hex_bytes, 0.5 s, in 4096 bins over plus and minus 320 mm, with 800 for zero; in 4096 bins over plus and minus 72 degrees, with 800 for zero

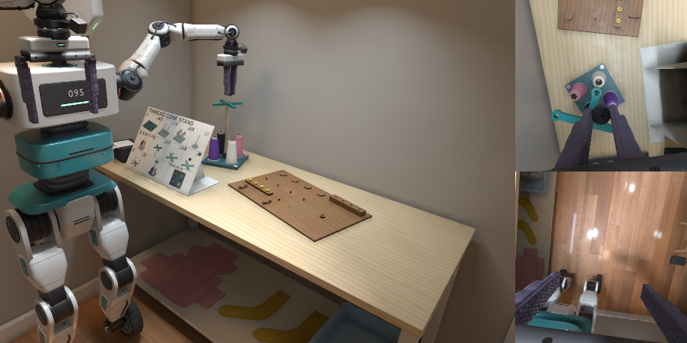R -431 243 857, 0 100 0, -62 0 -78, 128. L -105 344 1718, 0 100 -1, -62 0 -79, 27. Base. Camera 701, 2 39 92, 100 -6 0

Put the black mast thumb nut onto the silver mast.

800800800800800800000800800800800800800FFF7CD8007FF
